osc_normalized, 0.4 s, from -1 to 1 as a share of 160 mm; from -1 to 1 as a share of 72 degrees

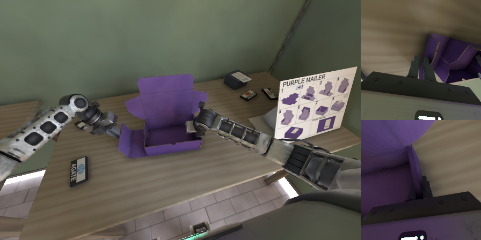R 480 -192 804, 47 -5 -88, -10 -100 0, 9. L 512 158 844, -3 -35 -94, -9 -93 35, 13. Base. Head -15 49. Camera 114 -20 1328, 64 -17 -75, -26 -97 0

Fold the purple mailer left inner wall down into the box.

[0.000, 0.000, 0.000, 0.000, 0.000, 0.000, 1.00, -0.016, -0.163, 0.145, -0.087, 0.010, 0.001, -0.16, 0.000, 0.000, 0.000, 0.000, 0.000]
